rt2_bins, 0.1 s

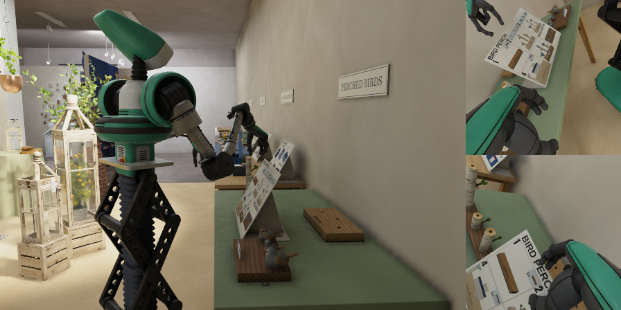R 491 -163 1111, -1 -1 -100, 100 -8 -1, 50, tips 15 14 124, 24 79 125, 6 79 125, -10 40 66, -21 39 60. L 461 242 1004, -1 0 -100, 0 100 0, 50, tips 15 -14 124, 24 -79 125, 6 -79 125, -10 -41 66, -22 -39 60. Base. Camera -634 -1268 1309, 66 74 -13, 75 -66 0

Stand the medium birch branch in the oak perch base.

0 128 128 128 128 128 128 123 128 128 128 128 128 128 128 128 128 128 128 128 128 128 128 128 128 128 128 128 128 123 128 128 128 128 128 128 128 128 128 128 128 128 128 128 128 139 138 126
